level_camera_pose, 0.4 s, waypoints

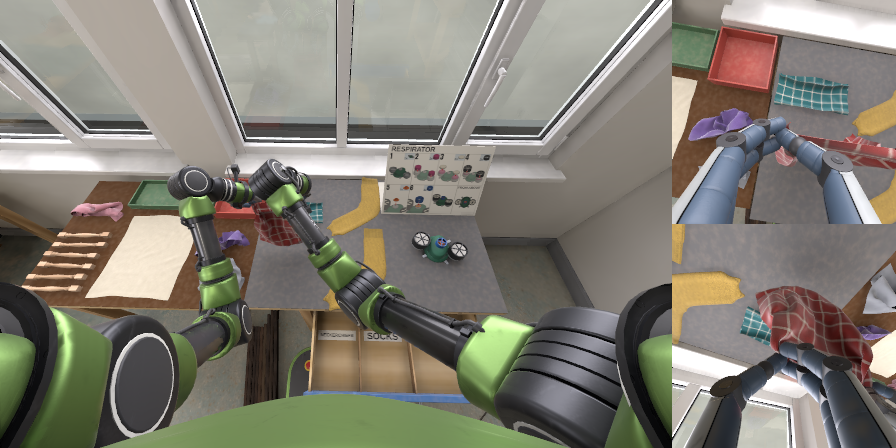R -130 624 481, -17 95 26, -83 0 -55, 0, tips 0 -5 144, 12 4 146, -12 3 147. L -280 624 486, -3 89 45, 100 1 6, 0, tips 0 0 143, 12 -6 148, -12 -10 145. Base. Head 0 57. Camera 1651, 0 84 54, 100 0 0
R467656370483595526417500445000t500500500i500500500m500500500 L430656372497589545600501506000t500500500i500500500m500500500 B500500500 E500500

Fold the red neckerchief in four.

R468656370t500524485i500481490m500479488 Lt500480487i500524487m500515493
